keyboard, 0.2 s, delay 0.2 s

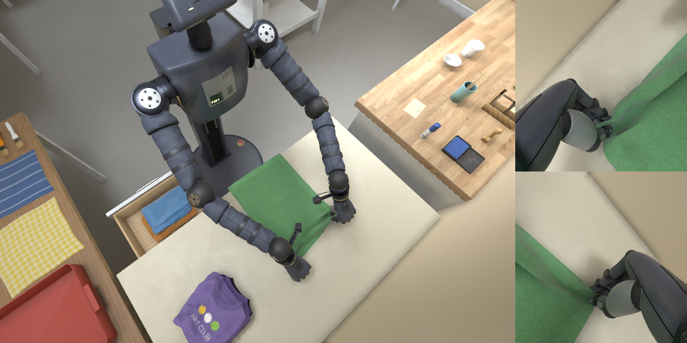R 169 1020 32, -5 100 3, 82 6 -57, 0, tips 16 34 125, 22 51 126, 4 45 125, -13 47 122, -28 49 109. L 344 1023 217, -1 100 2, -51 -2 86, 0, tips 16 -31 123, 22 -47 125, 4 -45 124, -13 -47 122, -28 -49 109. Base. Camera 1839, 2 92 38, 100 -2 0

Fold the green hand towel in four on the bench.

R> a4 r22 w5 k1 l1 L> a2 r22 w3 e1
